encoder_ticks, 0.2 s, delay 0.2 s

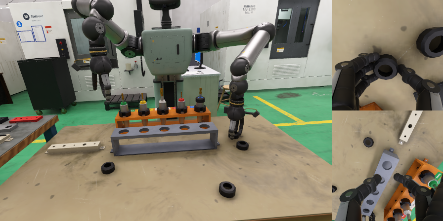R joints 131 28 -134 86 -70 37 -69, 597 -257 268, 0 1 -100, -87 -49 -1, 23, tips 0 -21 145, 23 103 129, 0 20 147, -23 103 129. L joints 101 45 -125 101 -62 3 -70, 513 292 20, -1 0 -100, 83 -56 -1, 43, tips 0 28 144, 23 -24 145, 0 -34 147, -23 -24 145. Torso joints 675. Base. Camera 1265 -28 450, -93 0 -36, 2 100 -5
3536,2372,523,3027,1249,2464,1260,23,0,-21,145,23,103,129,0,20,147,-23,103,129,3199,2564,622,3194,1342,2080,1246,43,0,28,144,23,-24,145,0,-34,147,-23,-24,145,675,0,0,2048

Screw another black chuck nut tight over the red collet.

3537,2373,523,3028,1249,2463,1260,23,0,-22,145,23,102,129,0,20,147,-23,103,129,3236,2568,662,3230,1283,2104,1373,28,0,6,136,23,-14,143,0,-11,142,-23,-14,143,675,0,0,2048
